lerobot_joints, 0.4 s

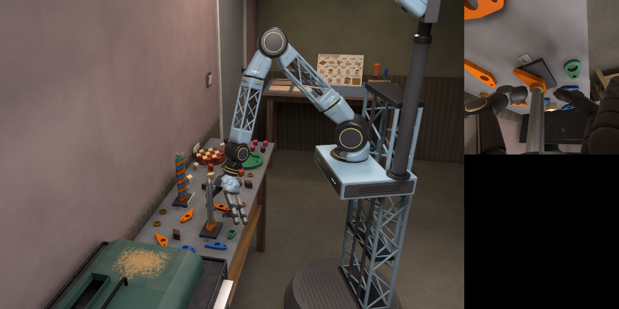R joints 24 40 27 129 -34 -6 -103, 643 80 72, 34 31 -89, -66 75 1, 47, tips 0 -36 158, 30 124 158, 0 34 160, -30 124 157. Torso joints 556. Base. Camera 708 1483 1017, -8 -90 -43, -99 10 -2
{"j1.pos": 23.9, "j2.pos": 39.8, "j3.pos": 26.8, "j4.pos": 129.0, "j5.pos": -33.9, "j6.pos": -5.5, "j7.pos": -102.6, "grip.pos": 31, "thumb_x.pos": 0.0, "thumb_y.pos": -36.5, "thumb_z.pos": 157.9, "index_x.pos": 30.3, "index_y.pos": 124.1, "index_z.pos": 157.6, "middle_x.pos": 0.0, "middle_y.pos": 34.0, "middle_z.pos": 160.3, "ring_x.pos": -30.3, "ring_y.pos": 124.3, "ring_z.pos": 156.9, "t1.pos": 555.9, "forward.pos": 0.0, "left.pos": 0.0, "turn_left.pos": 0.0}

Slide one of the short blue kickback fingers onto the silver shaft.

{"j1.pos": 6.9, "j2.pos": 36.0, "j3.pos": 13.2, "j4.pos": 131.0, "j5.pos": -20.8, "j6.pos": -8.0, "j7.pos": -96.0, "grip.pos": 31, "thumb_x.pos": 0.0, "thumb_y.pos": -37.1, "thumb_z.pos": 158.8, "index_x.pos": 30.3, "index_y.pos": 123.6, "index_z.pos": 157.1, "middle_x.pos": 0.0, "middle_y.pos": 34.1, "middle_z.pos": 160.2, "ring_x.pos": -30.3, "ring_y.pos": 123.9, "ring_z.pos": 157.0, "t1.pos": 555.8, "forward.pos": 0.0, "left.pos": 0.0, "turn_left.pos": 0.0}
